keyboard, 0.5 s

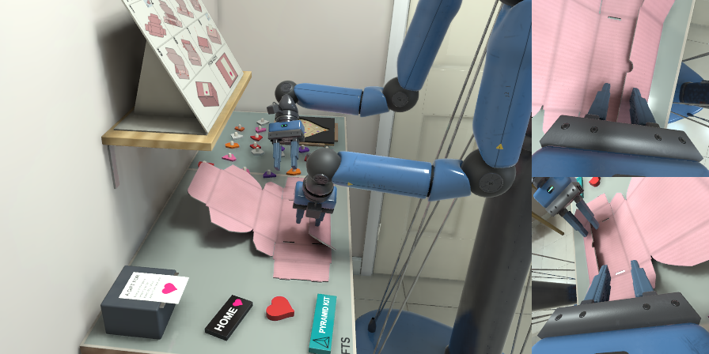R 59 606 1226, -4 68 -73, -95 20 24, 38. L 111 659 1034, -7 88 46, 99 11 -7, 37. Base. Camera 704, 0 47 88, 100 -1 0

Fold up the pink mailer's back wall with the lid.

R> a83 f7 w35 k7 e7 l14 z26 L> x1
